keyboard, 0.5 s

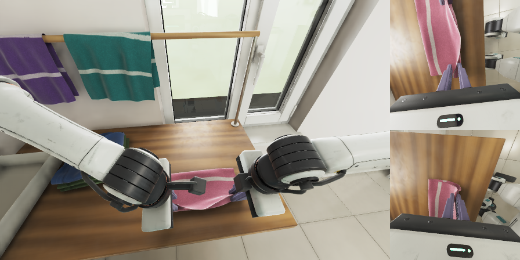R 116 433 194, -13 97 22, 11 24 -97, 8. L -64 434 173, 8 97 24, 13 23 -96, 18. Base. Head 0 42. Camera 467, 0 67 74, 100 0 0

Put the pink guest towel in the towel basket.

R> d3 r3 s15 k2 l1 z28 L> d1 r4 s16 k1 j1 z18
